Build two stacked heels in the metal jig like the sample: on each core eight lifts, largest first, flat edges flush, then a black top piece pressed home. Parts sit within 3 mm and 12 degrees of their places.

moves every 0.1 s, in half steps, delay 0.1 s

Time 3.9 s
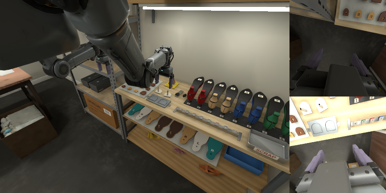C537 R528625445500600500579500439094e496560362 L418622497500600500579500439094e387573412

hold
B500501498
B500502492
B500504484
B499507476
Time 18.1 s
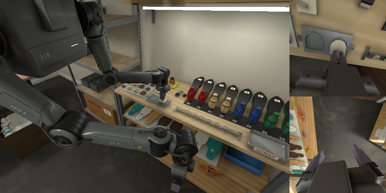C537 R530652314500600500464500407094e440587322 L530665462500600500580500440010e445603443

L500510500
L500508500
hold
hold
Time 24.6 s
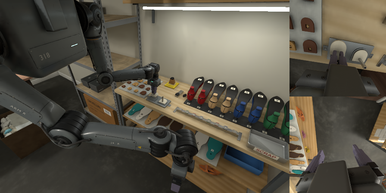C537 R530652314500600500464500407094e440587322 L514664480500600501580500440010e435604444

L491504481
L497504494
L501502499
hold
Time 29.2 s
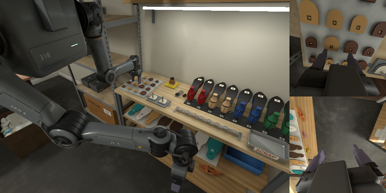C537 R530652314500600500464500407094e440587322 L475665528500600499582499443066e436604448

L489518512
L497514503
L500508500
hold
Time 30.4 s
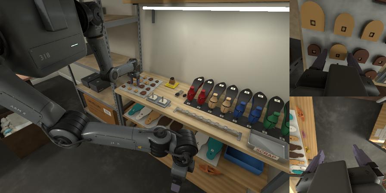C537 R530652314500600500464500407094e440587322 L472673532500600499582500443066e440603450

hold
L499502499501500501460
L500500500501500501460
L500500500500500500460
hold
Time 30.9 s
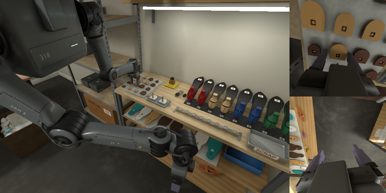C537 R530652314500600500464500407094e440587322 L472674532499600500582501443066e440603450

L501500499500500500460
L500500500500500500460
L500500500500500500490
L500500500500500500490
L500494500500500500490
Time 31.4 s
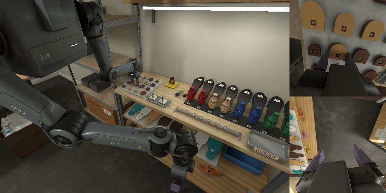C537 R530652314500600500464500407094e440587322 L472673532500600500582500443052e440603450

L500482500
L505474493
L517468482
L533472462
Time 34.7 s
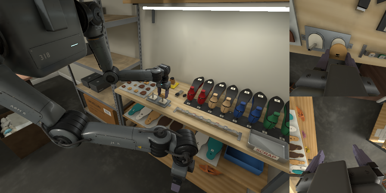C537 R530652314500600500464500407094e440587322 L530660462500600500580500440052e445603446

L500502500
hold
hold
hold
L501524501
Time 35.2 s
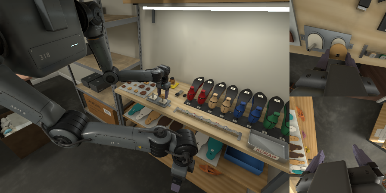C537 R530652314500600500464500407094e440587322 L530661462500600500580500440052e445603446

L501548501
L499552499
L500544500
L499526501
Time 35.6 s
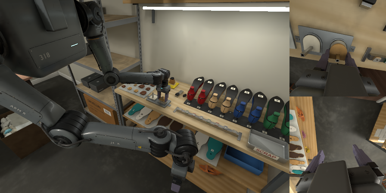C537 R530652314500600500464500407094e440587322 L530669462500600500580500440052e447603440

hold
hold
hold
L500500500500500500511
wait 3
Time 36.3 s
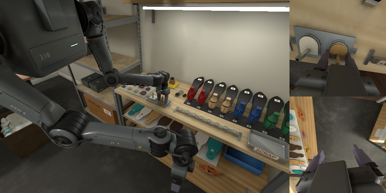C537 R530652314500600500464500407094e440587322 L530672462500600500580500440052e447603439

hold
hold
L501494501
L501482501
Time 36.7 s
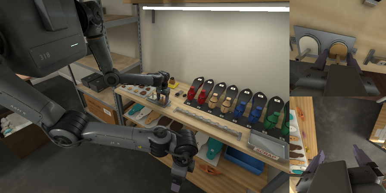C537 R530652314500600500464500407094e440587322 L530672462500600500580500440063e447603439

L500462500
L500438500
L490438507
L478458517
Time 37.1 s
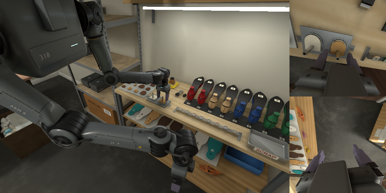C537 R530652314500600500464500407094e440587322 L530664462501600500580500440063e445603444

L457480533499498501500
L436494552
L423500564501498501500
L417502566501496501500
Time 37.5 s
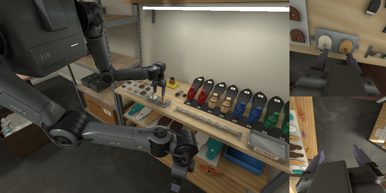C537 R530652314500600500464500407094e440587322 L521658470500600500580500441063e437604448

L419506565
L421512565500498500500
L426522561500498500500
L435532553500498500500
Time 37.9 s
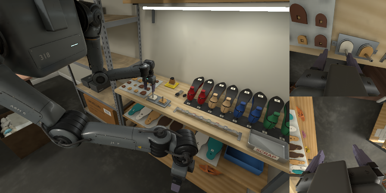C537 R530652314500600500464500407094e440587322 L503659484500600500582500442063e426604445

L451534538501498501500
L469530525
L484526515
L496520504
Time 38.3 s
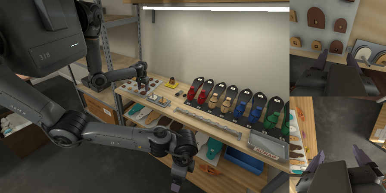C537 R530652314500600500464500407094e440587322 L492666494500600500582500443063e425603437

L500512500
hold
hold
L501500501
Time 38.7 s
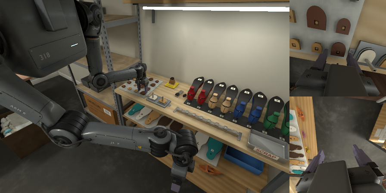C537 R530652314500600500464500407094e440587322 L491669494500600500582500443063e427603435

hold
L500504500
L500514500
L501520499
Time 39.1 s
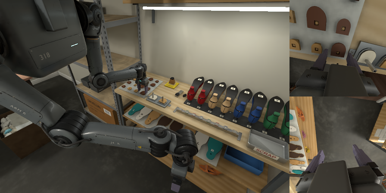C537 R530652314500600500464500407094e440587322 L491670494500600500582500443063e427603435

L501520499
L500516500
hold
hold
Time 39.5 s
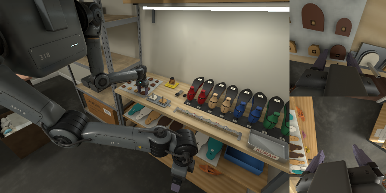C537 R530652314500600500464500407094e440587322 L491673494500600500582500443063e429603434

hold
hold
L500500500499500499460
L500500500499500499460
L500500500500500500460
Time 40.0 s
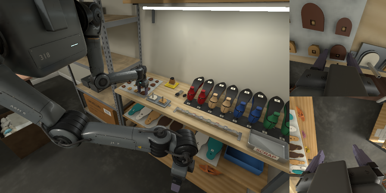C537 R530652314500600500464500407094e440587322 L491673494500600500582500443063e430603433

hold
hold
L500500500500500500460
L500498500500500500490
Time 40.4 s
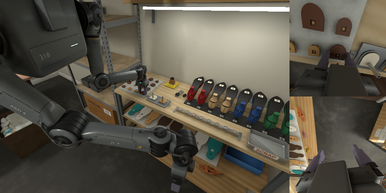C537 R530652314500600500464500407094e440587322 L491673494500600500582500443049e430603433

L500488500500500500490
L501476499500500500490
L512464492
L528454480
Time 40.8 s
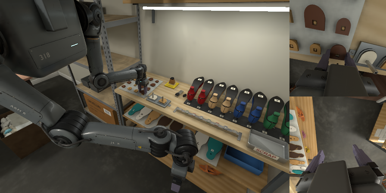C537 R530652314500600500464500407094e440587322 L491670494500600500582500443049e428603434

L547448463
L564452448500502500500
L573466440500504500500
L577482436
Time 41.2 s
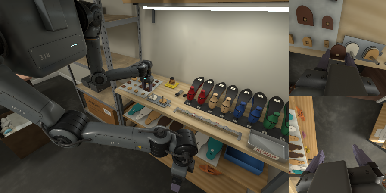C537 R530652314500600500464500407094e440587322 L503659485500600501582501442049e425604444

L581492435499504499500
L581498435
L574500439
L564500448500502500500
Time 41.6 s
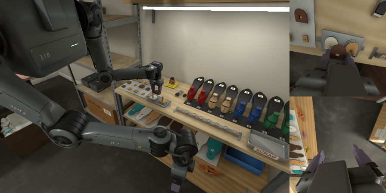C537 R530652314500600500464500407094e440587322 L521658470500600500580500441049e435604449

L549500462
L533502473
L515506487
L503510497
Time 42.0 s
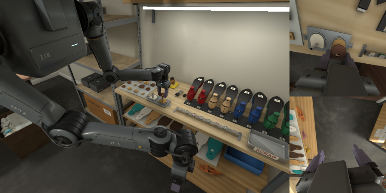C537 R530652314500600500464500407094e440587322 L530658462500600501580500440049e444603448

L500512500
L500510500
L500506500
hold
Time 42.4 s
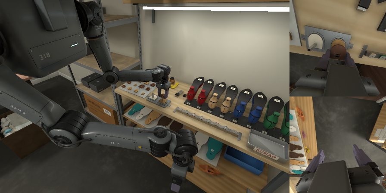C537 R530652314500600500464500407094e440587322 L530660462500600500580500440049e445603446

hold
hold
L500520500
L500542500
L500546497
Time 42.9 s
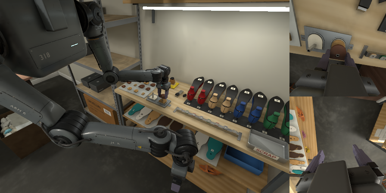C537 R530652314500600500464500407094e440587322 L530662463500600500580500440049e445603445

L499538499
L500522500
hold
hold
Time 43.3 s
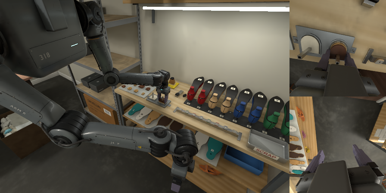C537 R530652314500600500464500407094e440587322 L530671462500600500580500440049e447603440

hold
hold
L500500500500500500511
hold
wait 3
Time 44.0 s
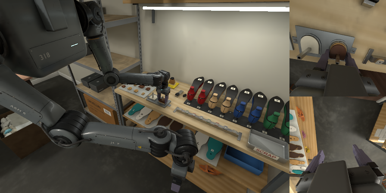C537 R530652314500600500464500407094e440587322 L530671462500600500580500440059e447603440

hold
L500498500
L500488503
L500474503
L500454503
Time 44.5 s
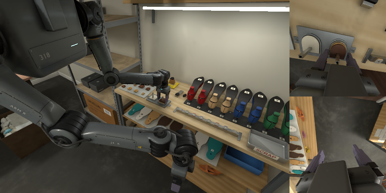C537 R530652314500600500464500407094e440587322 L530669462500600501580500440060e447603441

L498442504
L492454521
L482474540
L471490564
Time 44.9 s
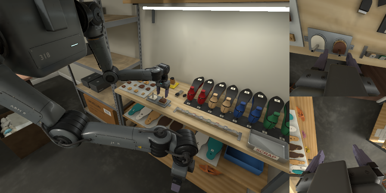C537 R530652314500600500464500407094e440587322 L529658466500600501580500440060e444603447

L464498583499498501500
L467502580
L471502572500498500500
L468506575
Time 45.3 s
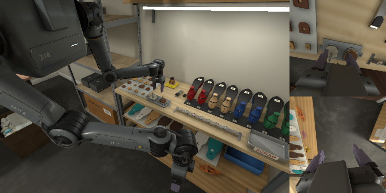C537 R530652314500600500464500407094e440587322 L522658482500600500580500441060e441603449

L463510587
L461512594500498500500
L461512594
L461514594
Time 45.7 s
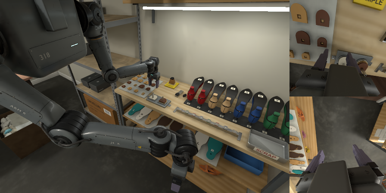C537 R530652314500600500464500407094e440587322 L514660502500600499581499442060e442603450

L461514594503498500500
L462512593
L461512591500498500500
L464512583500498500500
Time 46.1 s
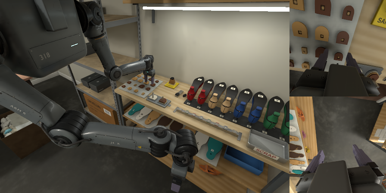C537 R530652314500600500464500407094e440587322 L505663523500600500582500443060e446602454

L471512572
L479514551
L487516530
L494518514
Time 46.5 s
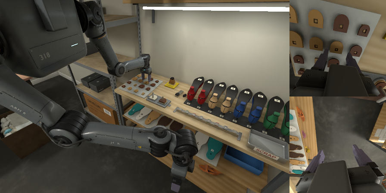C537 R530652314500600500464500407094e440587322 L499666537500600499582500443060e451600462

L497516503
L500508500
hold
hold
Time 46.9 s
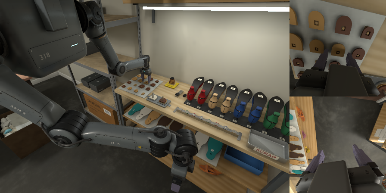C537 R530652314500600500464500407094e440587322 L498669538500600500582500443060e452599463

L500510500
L500520500500498500500
L500520500e514496501
L501516499
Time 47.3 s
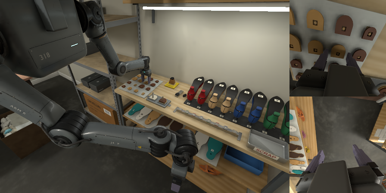C537 R530652314500600500464500407094e440587322 L498672538500600500583500444060e453599463

L503510500
hold
hold
hold
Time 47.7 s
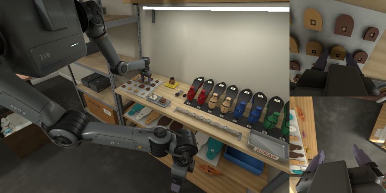C537 R530652314500600500464500407094e440587322 L499673538500600500583500444060e455598463

L500500500500500500460
L500500500500500500460
L500500500500500500460
L500500500500500500460
L500500500500500500490
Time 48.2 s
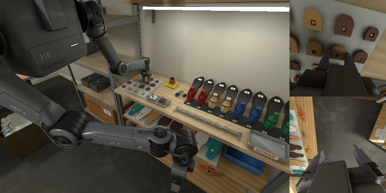C537 R530652314500600500464500407094e440587322 L499673538500600500583500444046e455598463

L500500500500500500490
L500498500500500500490
L500488500
L500478497
L505472485
L513470470
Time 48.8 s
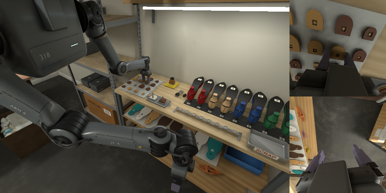C537 R530652314500600500464500407094e440587322 L499671537500600500583500444046e454599462

L524474443
L533480420500502500500
L538484407
L539484406499502501500
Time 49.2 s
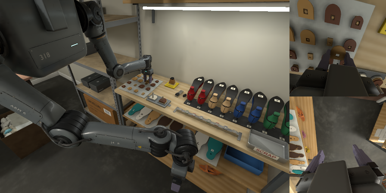C537 R530652314500600500464500407094e440587322 L504665526500600500582500443046e449601456

L541482407
L541482407500502500500
L539484406
L539484406499502499500
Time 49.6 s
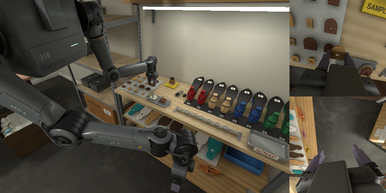C537 R530652314500600500464500407094e440587322 L513661505500600501582501442046e443603451

L539486409497504500500
L539490411
L534494421500502500500
L529498428
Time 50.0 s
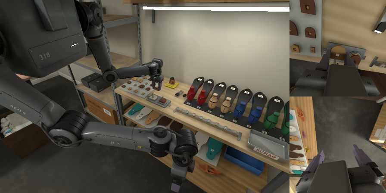C537 R530652314500600500464500407094e440587322 L521658484500600500580500441046e442603450

L531500429
L531500429499502499500
L524500443
L516502461
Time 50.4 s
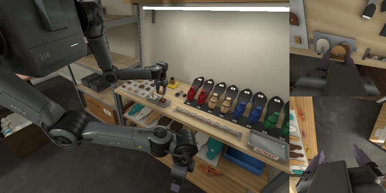C537 R530652314500600500464500407094e440587322 L528658468500600500580500440046e444603449

L508506482
L503510495
L500512500
L499510501
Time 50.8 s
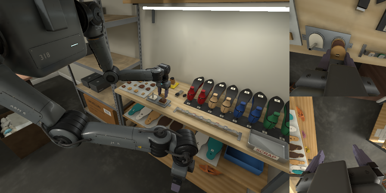C537 R530652314500600500464500407094e440587322 L530659462500600500580500440046e445603447

L500506500
hold
hold
hold
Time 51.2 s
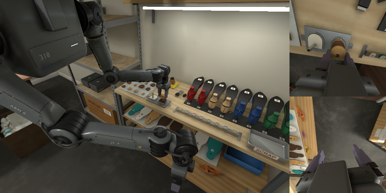C537 R530652314500600500464500407094e440587322 L530661462500600500580500440046e445603446

L499518501
L500536503
L500540500
L501534499
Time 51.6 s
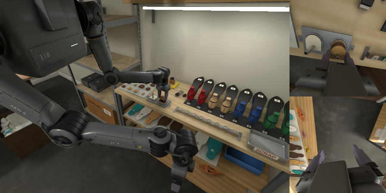C537 R530652314500600500464500407094e440587322 L530666462500600499580500440046e446603443

L500520500
hold
hold
L500500500500500500511
hold
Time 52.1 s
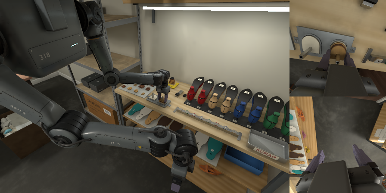C537 R530652314500600500464500407094e440587322 L530669462500600500580500440046e447603440

hold
hold
L500498500
L500488500
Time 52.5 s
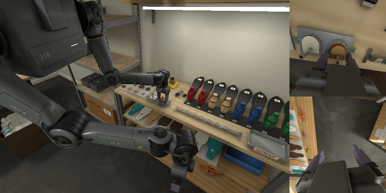C537 R530652314500600500464500407094e440587322 L530669462500600500580500440057e447603440

L499474501
L498456504
L498446510
L494460529
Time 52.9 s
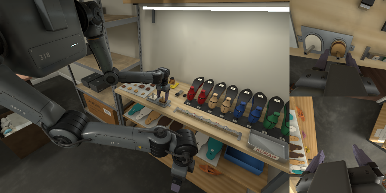C537 R530652314500600500464500407094e440587322 L530663463500600500580500440057e446603444

L487482555
L479496578499498501500
L475504595500496500500
L475512601
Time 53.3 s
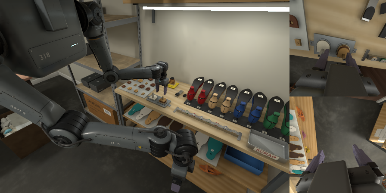C537 R530652314500600500464500407094e440587322 L527658474500600500580500440057e444603449

L475514601501498501500
L475514601
L476514602500498500500
L475516601
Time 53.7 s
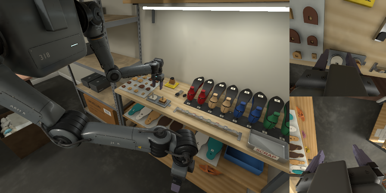C537 R530652314500600500464500407094e440587322 L522661497500600500581500442057e447602451

L475514598503498500500
L477512591503498500500
L479512581500498500500
L486514556500498500500
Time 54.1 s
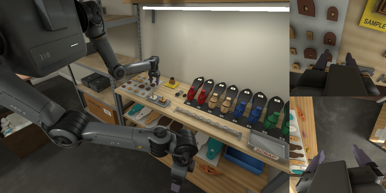C537 R530652314500600500464500407094e440587322 L516664518500600500582500443057e453600457

L492518534
L495518515
L498514504
L500508500
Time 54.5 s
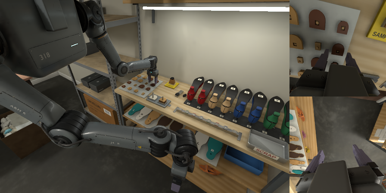C537 R530652314500600500464500407094e440587322 L514668527500600499582500443057e457598461

hold
hold
hold
L500510500
